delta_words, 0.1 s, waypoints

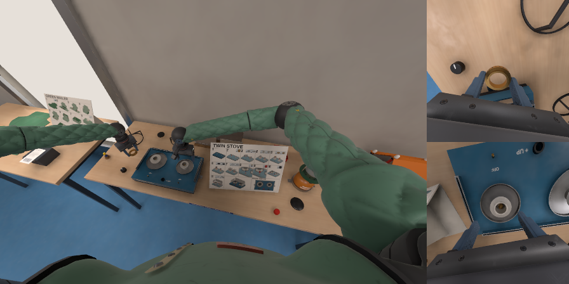R -165 728 493, -1 100 0, -99 -1 15, 84. L -543 777 581, 1 100 2, 64 -2 76, 52. Base. Head -4 49. Camera 857, 0 76 65, 100 -1 0

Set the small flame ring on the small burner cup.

R right 42 up 35 away 35 tipnear 1 ccw 4 L right 46 up 45 near 12 tipnear 1 close 10 B500500500 E501498
